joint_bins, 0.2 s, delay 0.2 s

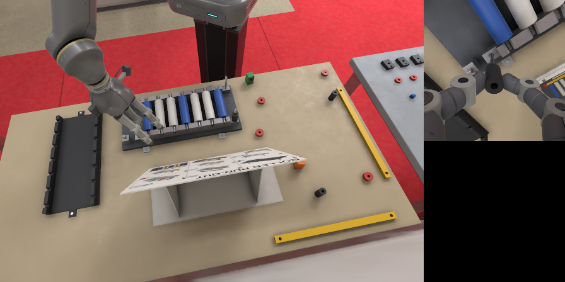R joints -2 35 -6 111 0 41 -112, 569 -14 985, 1 5 -100, 0 100 5, 15, tips 0 -21 175, 30 95 177, 0 17 177, -30 95 176. Torso joints 880. Base. Camera 778 403 1594, -38 -22 -90, -44 90 -3

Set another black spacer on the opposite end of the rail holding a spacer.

129 131 129 128 129 125 128 0 128 128 128 128 128 128 128 128 128 128 128 128 128 128 128 128
